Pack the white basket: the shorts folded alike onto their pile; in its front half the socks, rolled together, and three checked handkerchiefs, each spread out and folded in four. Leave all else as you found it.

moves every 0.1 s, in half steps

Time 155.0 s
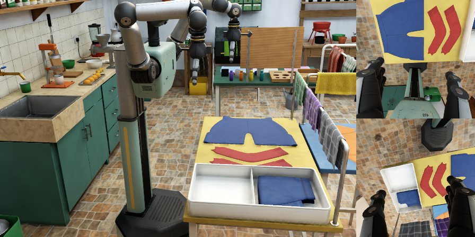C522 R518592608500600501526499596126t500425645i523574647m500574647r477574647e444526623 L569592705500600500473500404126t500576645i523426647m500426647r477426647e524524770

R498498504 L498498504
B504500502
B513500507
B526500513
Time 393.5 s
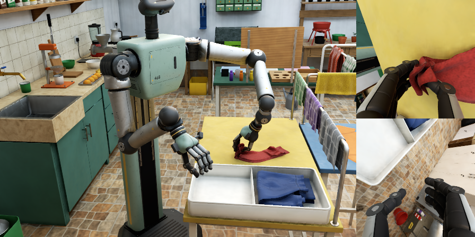C522 R515657524548574453553433448040t500470645i523528647m500528647r477528647e437665600 L571702653454584527573554457007t500515646i523498647m500490649r477495647e596593691

L502496499508496517500
L503498500510496515500
L500500500510496515500e490510452
L500500500510496515500
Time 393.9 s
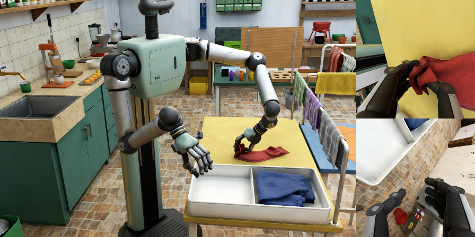C522 R515657524548574453553433448040t500470645i523528647m500528647r477528647e437665600 L572702653443576531566565463007t500514645i523498647m500490649r477496646e594596684

L502498499508496517500e485504443
L502500499508498517500
L503500497510498515500
L502500499511496517500e466520425
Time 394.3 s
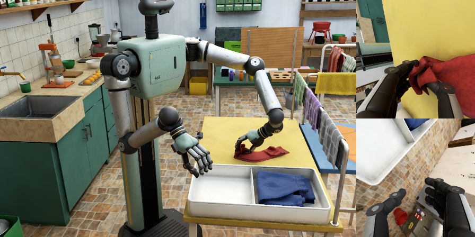C522 R515657524548574453553433448040t500470645i523528647m500528647r477528647e437665600 L572702653433565534558576470006t500514645i523498647m500490649r477496646e590598672

L502500499508496517500
L503498497
L498498501
hold
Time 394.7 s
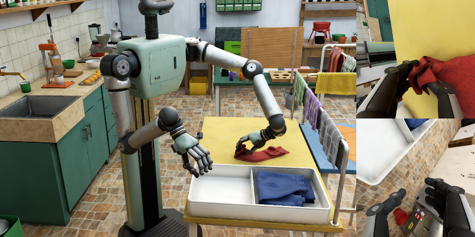C522 R515657524548574454553433448040t500470645i523528647m500528647r477528647e437665600 L573702652429561535554580473006t500514645i523498647m500490649r477496646e586601663

hold
hold
hold
L496498501
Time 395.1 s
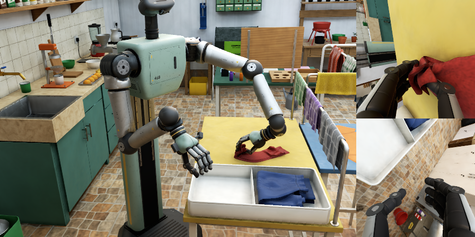C522 R515657524548574454553433448040t500470645i523528647m500528647r477528647e437665600 L573702652429561535554580473006t500514645i523498647m500490649r477496646e586601663

hold
hold
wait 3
L496496501m500510496
L494492502t500495498i500498499m500504497r500498500
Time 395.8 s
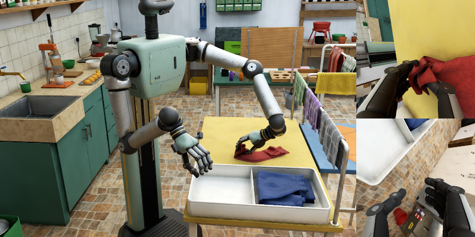C522 R515657524548574454553433448040t500470645i523528647m500528647r477528647e437665600 L573702652429561535554580473006t500514645i523498647m500490649r477496646e586600663

L497492503t500506499i500485500m500493498r500486500
L500492503500500497500t500514500i500481500m500484498r500478500
L498492501t500516500i500476500m500483498r500480500
L498492501500498497500t500513500i500483500r500485500
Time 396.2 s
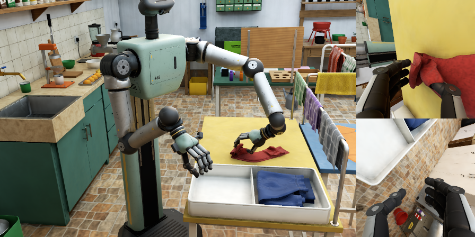C522 R515657524548574453553433448040t500470645i523528647m500528647r477528647e437665600 L573700652430562535555579473032t500525645i523478647m500476647r477476647e587599665

L498492501499498496500t500507500i500491500m500494500r500493500
L501492502497500493500t500503500
L504492499495500494500
L507492497495498494500
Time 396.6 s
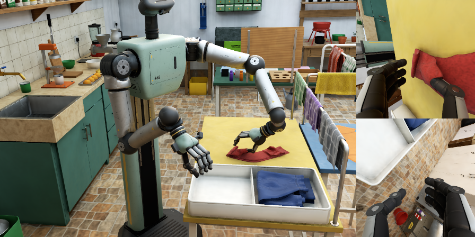C522 R515657524548574453553433448040t500470645i523528647m500528647r477528647e437665600 L574699652432566533559576471040t500530645i523473647m500472647r477472647e590596669

L509492495497498493500
L508492494497500493500
L506492495497500493500
L507492497497500493500
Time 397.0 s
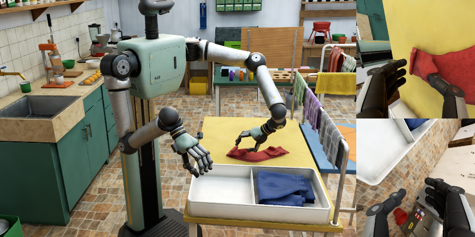C522 R515657524548574454553433448040t500470645i523528647m500528647r477528647e437665600 L577698650436570531563571470041t500530645i523473647m500472647r477472647e592593673

L509494495497498493500
L507496497497498493500
L506496498496500488500
L504494499493500485500
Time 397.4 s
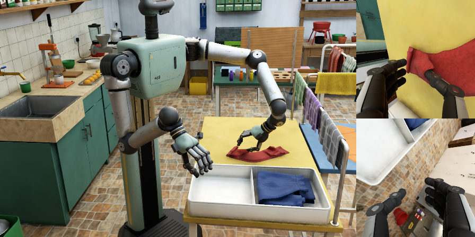C522 R515657524548574454553433448040t500470645i523528647m500528647r477528647e437665600 L579697649441576528569565468040t500530645i523473647m500472647r477472647e593591677

L502492499492498483500
L502490499489498480500
L500490500491498479500
L497490500491498479500
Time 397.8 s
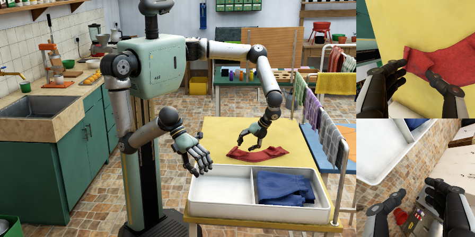C522 R515657524548574453553433448040t500470645i523528647m500528647r477528647e437665600 L580696649453585522578552465040t500530645i523473647m500472647r477472647e596586688

L494490499490498478500
L493490501488498476500
L490490503490498478500e503478536
L488490504490500478500e504480530
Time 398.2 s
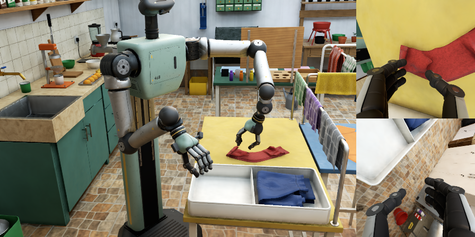C522 R515657524548574453553433448040t500470645i523528647m500528647r477528647e437665600 L579695649467593515585537463040t500530645i523473647m500472647r477472647e598582697

L490490503490500478500
L490490503491498479500
L491492502494498487500
hold
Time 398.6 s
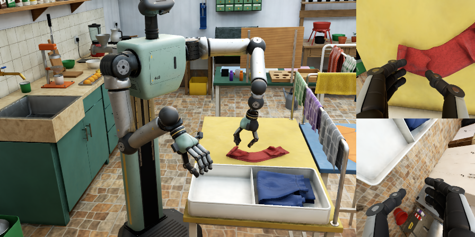C522 R515657524548574453553433448040t500470645i523528647m500528647r477528647e437665600 L578693650481598509590521461040t500530645i523473647m500472647r477472647e598580704

hold
L498500501500500500500
hold
L494498502499500498500t500498500i500502500m500502500r500502500
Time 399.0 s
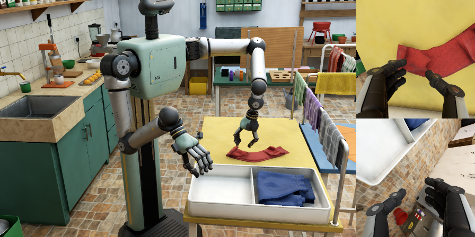C522 R515657524548574453553433448040t500470645i523528647m500528647r477528647e437665600 L578693650481598509590521461040t500530645i523473647m500472647r477472647e598580704

L479498509497502493500t500495500i500504500m500505500r500505500
L464500519493502485500i500504500
L456502522491504482500t500496499m500502499r500502499e498512527
L458502521491504482500t500499500m500501500r500501500e497522525
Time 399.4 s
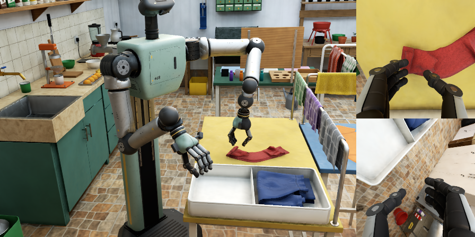C522 R515657524548574453553433448040t500470645i523528647m500528647r477528647e437665600 L571694653492600503591509458032t500525645i523476647m500476646r477476646e597581708

L463504517492502481500t500498500i500501500m500501500r500501500e498524514
L468506515492502481500t500495499i500503499m500503500r500503500e501516504
L470508514492504483500t500499500i500501500m500501500r500499500e499512496
L473506511492504483500r500500501
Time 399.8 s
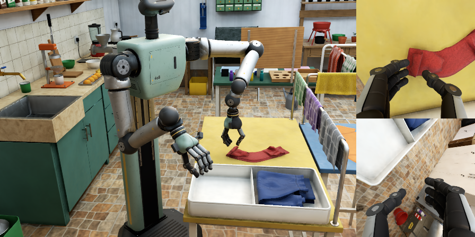C522 R515657524548575453553433448040t500470645i523528647m500528647r477528647e437665600 L564695656506600497590494457028t500523644i523478646m500478646r477477646e597585710

L478508510491504482500i500499500
L482510509491504482500r500501500e495530494
L488510507491502482500e493538498
L491512505491502482500e495534494
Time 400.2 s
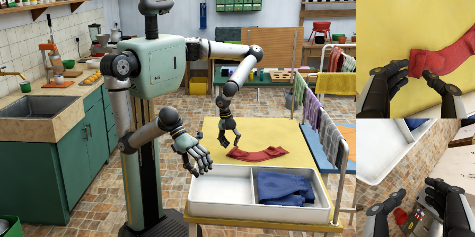C522 R515657524548574453553433448040t500470645i523528647m500528647r477528647e437665600 L562698658519598490587478456029t500524645i523477646m500477646r477477647e597591709

L494518502492502483500
L496522501492500483500
L498526501492500483500
L498528501493500485500e493538498
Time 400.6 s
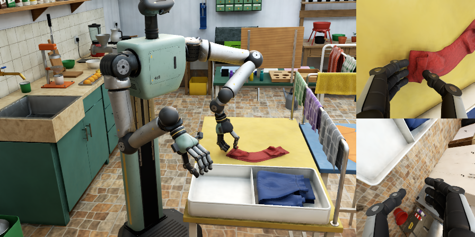C522 R515657524548575454553433448040t500470645i523528647m500528647r477528647e438665600 L562703658531594484583465457029t500524645i523477646m500477646r477478647e596598706

L498518501495500491500e494526505
Le497510505
hold
hold
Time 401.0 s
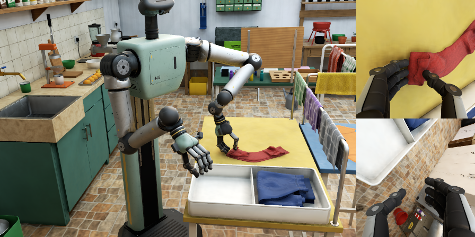C522 R515657524548574453553433448040t500470645i523528647m500528647r477528647e437665600 L562705658533593483582462457029t500524645i523477646m500477646r477478647e595601707

hold
hold
L497500500
L499502498
L500504500
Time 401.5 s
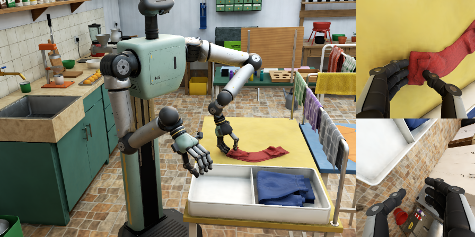C522 R515657524548574453553433448040t500470645i523528647m500528647r477528647e437665600 L562705657533593483582462458029t500524645i523477646m500477646r477478647e595601707

L498504501
L497504500
L497504500
hold
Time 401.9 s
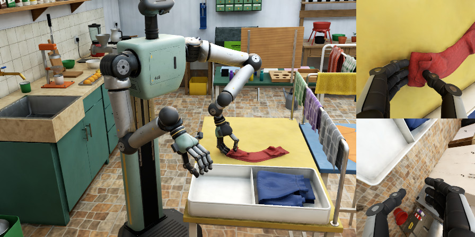C522 R515657524548574453553433448040t500470645i523528647m500528647r477528647e437665600 L562706657533593483582462457029t500524645i523477646m500477646r477478647e595602707

L500500500
hold
hold
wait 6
L497500500499500498500t500498500i500503500m500503500r500503500
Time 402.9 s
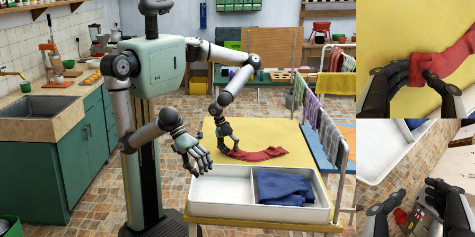C522 R515657524548574453553433448040t500470645i523528647m500528647r477528647e437665600 L562707657533593483582462457029t500524645i523477646m500477646r477478646e595602708

L500500500t500496500i500504500m500505500r500505500
L502500499i500504500
L502500499500500497500t500496500i500504500m500505500r500505500
Lt500496500i500504500m500505500r500505500
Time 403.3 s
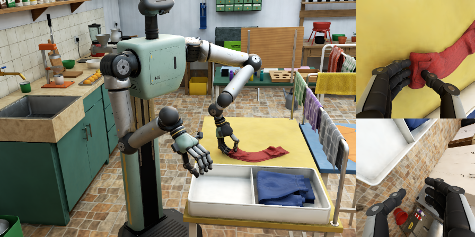C522 R515657524548574453553433448040t500470645i523528647m500528647r477528647e437665600 L563707657535592482582461458020t500520645i523482646m500483647r477483647e595602707

L497500500499500498500t500496500i500504500m500505500r500505500
Lt500496500i500504500m500505500r500505500
L498500501t500496500i500504500m500505500r500505500
L498500501499500498500t500496500i500505500m500505500r500505500
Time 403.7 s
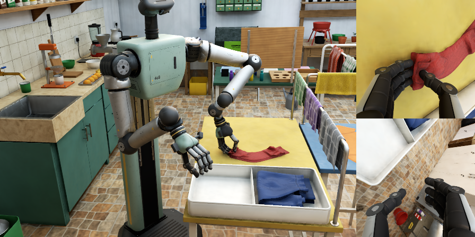C522 R515657524548574453553433448040t500470645i523528647m500528647r477528647e437665600 L563707657535592482581460458010t500516645i523486646m500488647r477489647e595603708

Lt500496500i500505500m500505500r500505500
L496500501t500496500i500505500m500505500r500505500
L496500501500500497500t500495500i500505500m500505500r500505500
Lt500495500i500505500m500506500r500506500
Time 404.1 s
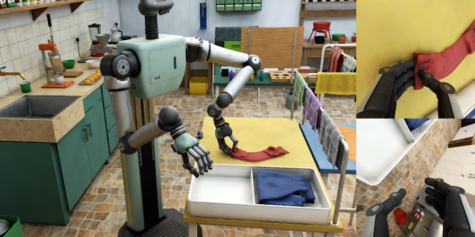C522 R515657524548574453553433448040t500470645i523528647m500528647r477528647e437665600 L562707657537591481581459458004t500513645i523492647m500492647r477494647e594603707

Lt500494500i500505500m500507499r500506500
L500498500t500496500i500505500m500508499r500506500
L500498500t500498499i500505500m500504498
Lt500495498i500501500m500505498r500502499
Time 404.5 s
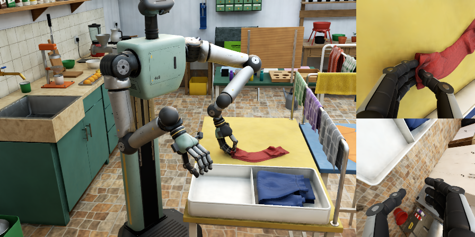C522 R515657524548574453553433448040t500470645i523528647m500528647r477528647e437665600 L563707657537591481581459458003t500514647i523497647m500493648r477498648e594604707

Lt500491497i500502499m500507497r500504498
Lt500487495i500503498m500509497r500505497
Lt500486494m500509496r500505497
Li500503498m500510496
Lt500488495
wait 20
L499490498505500509500
L502482499508500519500
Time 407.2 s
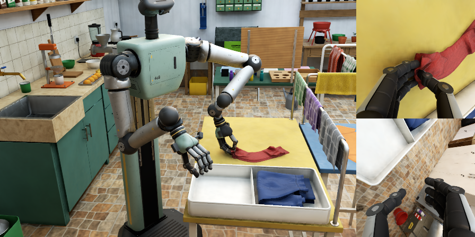C522 R515657524548574453553433448040t500470645i523528647m500528647r477528647e437665600 L563707657534592483582462457002t500512646i523499645m500492649r477501646e595602707

L504478499510500522500
L503480497510500522500
L505482496512500521500
L505482496512500521500
